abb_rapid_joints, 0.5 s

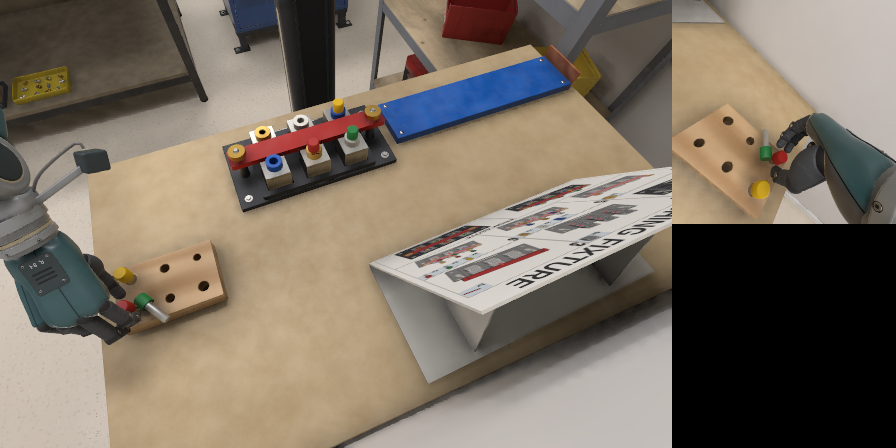R joints 56 81 -67 82 96 -43 -15, 538 -488 909, 1 0 -100, 98 18 1, 28, tips 15 25 124, 23 68 125, 6 68 125, -10 40 66, -21 39 59. Torso joints 699. Base. Camera 757 -259 1386, -43 17 -89, 37 93 0
MoveAbsJ [55.9,81.5,-66.6,82.4,95.7,-42.5,-14.9], vmax, fine, tool0;
g_MoveTo 27.7;
Set_thumb [14.9,25.5,124.1];
Set_index [23.4,68.3,125.1];
Set_middle [6.4,68.1,124.9];
Set_ring [-9.6,40.4,65.9];
Set_little [-21.4,39.4,59.3];
Set_torso [699.1];
Set_base [0.0,0.0,0.0];

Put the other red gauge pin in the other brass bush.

g_MoveTo 14.1;
Set_thumb [15.0,32.8,124.2];
Set_index [23.4,61.1,125.2];
Set_middle [6.4,60.9,124.9];
Set_ring [-10.4,40.3,65.7];
Set_little [-21.3,39.4,59.3];
Set_base [0.1,0.0,0.0];
